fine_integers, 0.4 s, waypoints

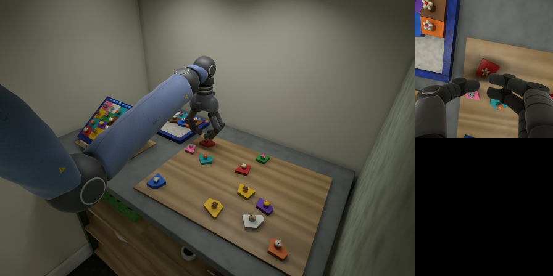R 766 -483 63, 1 0 -100, -23 -97 0, 14, tips 0 -19 159, 15 17 160, -15 17 160. Base. Camera -20 -671 563, 82 18 -54, 23 -97 2
76609,-48301,6277,-31190,3687,-147,1367,0,-1923,15854,1517,1697,15996,-1517,1691,16023,0,0,0

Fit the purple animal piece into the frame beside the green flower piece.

66036,-58013,6142,-30299,8361,3,1436,0,-1914,15855,1517,1709,15989,-1517,1705,16017,-4,-2,-4
